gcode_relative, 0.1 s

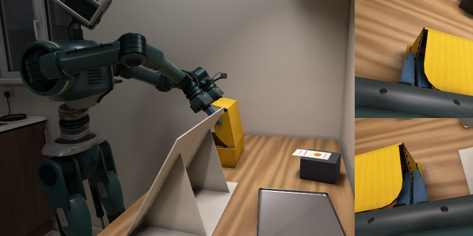R 556 91 180, 65 -1 -76, -2 -100 -1, 2. L 558 314 182, 66 2 -75, 3 -100 1, 2. Base. Camera 806 -1056 431, -33 92 -20, 94 33 -4

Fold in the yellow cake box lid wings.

T1 G91 G1 X-5.1 Y0.6 Z-4.2 A0.2 B-2.9 C-0.5 S0.4
T2 G91 G1 X-5.3 Y0.2 Z-4.1 A0.0 B-3.3 C0.3 S0.0
